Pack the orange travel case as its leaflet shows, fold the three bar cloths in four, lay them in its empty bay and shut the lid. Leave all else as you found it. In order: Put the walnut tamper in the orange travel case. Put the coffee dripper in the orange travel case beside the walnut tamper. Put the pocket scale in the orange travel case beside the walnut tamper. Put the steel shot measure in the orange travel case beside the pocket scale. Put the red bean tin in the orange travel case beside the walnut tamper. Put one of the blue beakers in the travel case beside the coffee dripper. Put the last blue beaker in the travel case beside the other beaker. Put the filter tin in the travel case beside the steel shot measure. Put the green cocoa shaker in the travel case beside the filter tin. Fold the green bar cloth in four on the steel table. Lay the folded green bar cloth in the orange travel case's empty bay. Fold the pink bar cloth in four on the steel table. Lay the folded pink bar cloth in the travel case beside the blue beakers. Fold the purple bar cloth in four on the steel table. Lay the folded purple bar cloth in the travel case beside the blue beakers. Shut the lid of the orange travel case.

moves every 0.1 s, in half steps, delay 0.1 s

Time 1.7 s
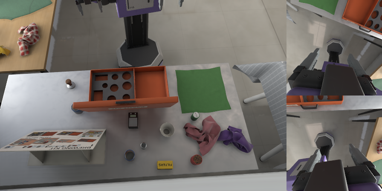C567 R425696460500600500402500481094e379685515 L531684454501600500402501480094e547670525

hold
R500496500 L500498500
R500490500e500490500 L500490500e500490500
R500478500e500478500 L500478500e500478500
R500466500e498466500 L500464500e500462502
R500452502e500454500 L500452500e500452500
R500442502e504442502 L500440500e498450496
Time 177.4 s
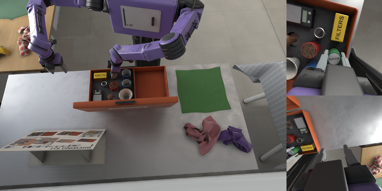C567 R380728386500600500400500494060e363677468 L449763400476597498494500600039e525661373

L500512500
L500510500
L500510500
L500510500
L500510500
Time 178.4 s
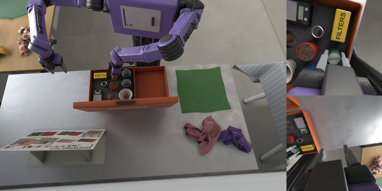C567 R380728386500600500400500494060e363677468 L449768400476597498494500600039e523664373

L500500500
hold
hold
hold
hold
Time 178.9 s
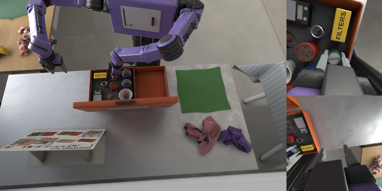C567 R380728386500600500400500494060e363677468 L449768400475597498494500600039e523664373

hold
L500500500500500500510
L500500500502500500507
hold
hold
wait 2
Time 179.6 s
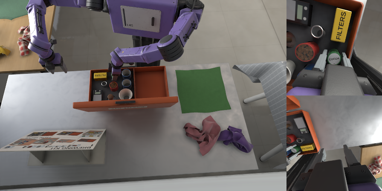C567 R380728386500600500400500494060e363677468 L449769400475597499494500600046e523664373

hold
L502492502
L502484502
L504472500498500500500
L506464500
L510454497
L519446491e533466494
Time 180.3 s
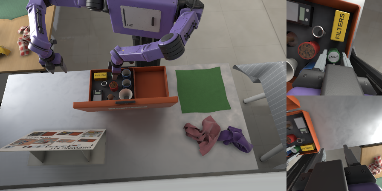C567 R380728386500600500400500494060e363677468 L449764400475597498494500600046e525660373

L531442484e549462490
R502500500500500500497 L546442475500500500497e563462487
R510500499500498500500 L561442467500500500497e577458486
R522500500500494500497 L571444457e593460485
R536500499500490500500 L584448452500498498500e605462488
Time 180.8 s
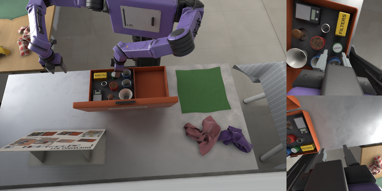C567 R381728386500600500400500494054e363676468 L457752396475597498494501600043e538651371

R550502500500486500500 L590450449500494498500e611466494
R566502499500480500500 L596454447500488496500e614468501
R578504500500476500495 L600458449500484494500
R586504499500474500500 L604460452503476492500
R590504499500474500500 L606462452503472490500
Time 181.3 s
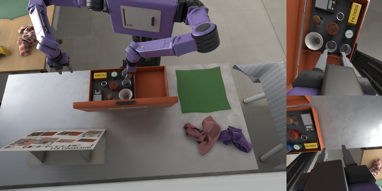C567 R393728386500600500402500481049e363672464 L476742386477597497487500599043e561645372

R590504499500474500500 L610466454503466490500e606474532
R590504499500474500495 L610468454503462488500e604480536
R590504499500474498500 L612468456505460488500
R590504499500474498500 L610468456505460488500
R590504499500474498500 L601472462505462488500
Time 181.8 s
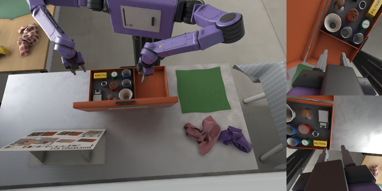C567 R411729386499600500407499464044e365663453 L498735377484599494464499593043e583640380

R586504499500474500500 L587476467503468488500e569494541
R580504500500476500500 L568482473503474490500
R568504499500480498497 L550486480501480492500
R554502498500484498497e515484459 L531492486
R538502499500488498500
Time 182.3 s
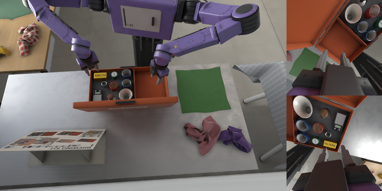C567 R428730386499600500414499449041e369655441 L514731372491599494446500584043e594639387

R524500500
hold
hold
hold
hold
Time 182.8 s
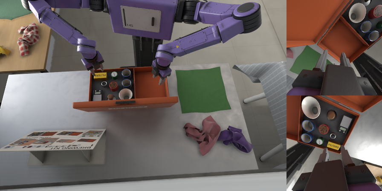C567 R432730386500600500416500445041e370655439 L515730371492599494445501583043e594639388

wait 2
B500500498
B500500491
B499500481
B498500470
R496500502 B498500461
R496500504 L496498502 B498500452
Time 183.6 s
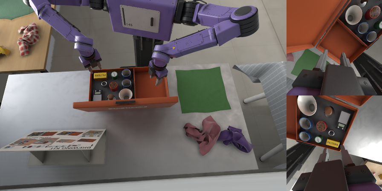C567 R426730392500600500413500452041e368655449 L508730371492599494451501587043e588639381

B497500444
B496500436
R500500502 B496500430
B496500424
B496500420
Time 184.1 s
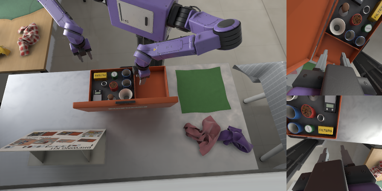C567 R411730413500600500404500473041e369655482 L486730373491599496473501596043e566639365

B496500417
B496500415
B495500415
B495500415
B496500417
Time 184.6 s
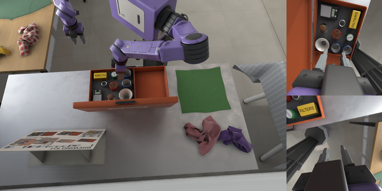C567 R400730443500600500400500503041e380655522 L460730383490599499502501600043e534639352

B496500419
R500500500 B496500424
B496500430
B497500436
B497500444
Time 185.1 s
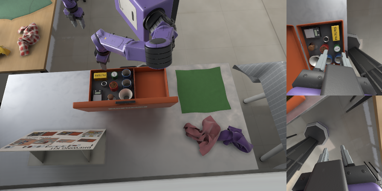C567 R398730472500600500404500529041e400655554 L440730399490599502529501596043e503639348

B497500452
R500500498 B498500461
B498500470
B499500481
R500500496 L502500498 B499500492
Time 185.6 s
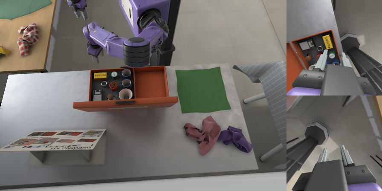C567 R400730486500600500409500541041e412655567 L432730408491599503541501591043e488639350

L502500496 B494500498
B481500500
B465500500
B452500499
B444500499
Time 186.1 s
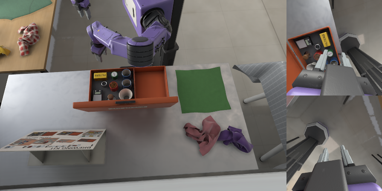C567 R410731490501600500409501542041e424655571 L442731411491600504541500591043e500639354

B440500498
B441500498
B448500499
B459500499
B473500500
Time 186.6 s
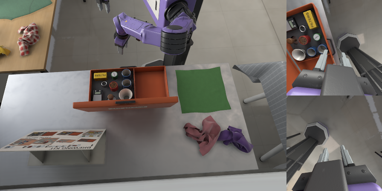C567 R438730501500600500409500542041e450655581 L470730422490599503541501591043e525639364

hold
B498500505
L490504497 B501500513
B500500523
R504498498 B500500531
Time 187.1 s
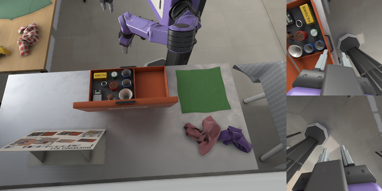C567 R439731499500600500408500539041e450655580 L473730421491600503539501592043e531639365

B499500539
B498500547
R498500498 L500500498 B498500554
B499500559
B499500565
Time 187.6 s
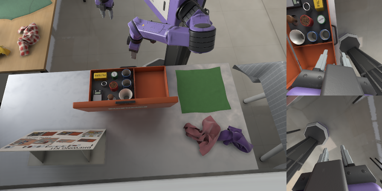C567 R440730481500600500403500523041e436655562 L486730410490599501522501597043e553639364

B498500571
B498500576
L504500500 B498500580
R500500498 B498500583
B497500586
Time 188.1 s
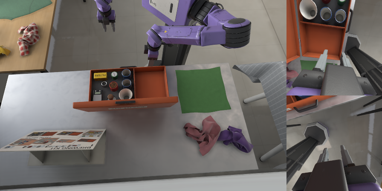C567 R446730453500600500400500496041e421655531 L511730398490599499495501600043e587639372

B498500587
B498500588
B498500587
B497500587
B498500585
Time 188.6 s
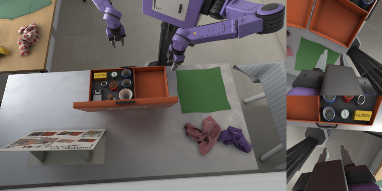C567 R463730425500600500406500465041e414655491 L541730392491599496465501594043e621639391

B498500582
B498500578
B498500574
R500500502 B498500569
B498500562
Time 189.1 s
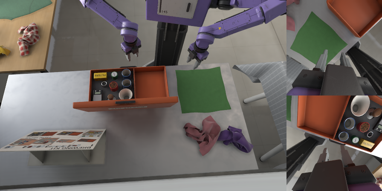C567 R484730406500600500419500441041e419655455 L568730396492599493440501580043e646639417

B498500556
B499500549
R498500502 L498500500 B499500542
B499500534
B499500526
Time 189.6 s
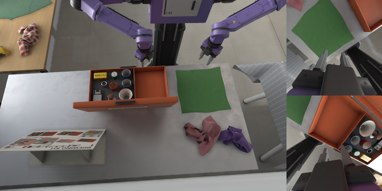C567 R499730397500600500430500428041e427655435 L583730401494599492428501569043e656639435

L498498500 B500500517
R498500502 B500500508
hold
R498500500 L498500498
L498500500
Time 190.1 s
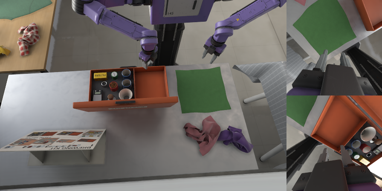C567 R501731396500600500433500426041e428655432 L586730402494599492426501567043e658639439

hold
hold
R514502497500498500500 L507506492500502500500
R527506494 L511512485500506498500
R549512492500494500500 L520520471502510498500
R567516487500492500500 L529528462502514498500
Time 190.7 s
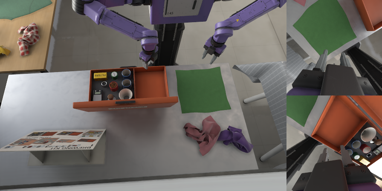C567 R504731396500600500433500425041e431653429 L586731401494600492427501568043e658640438

R588520483500490500500e576482426 L538538449502518498500
R604522478500488500500e591488417 L547544441502520496500
R614526477500488500500e603494416 L551550436502522496500
R620528477500486498500e608500422 L551550434502524496500
R618530475500486498500e610510430 L551552432502524496500
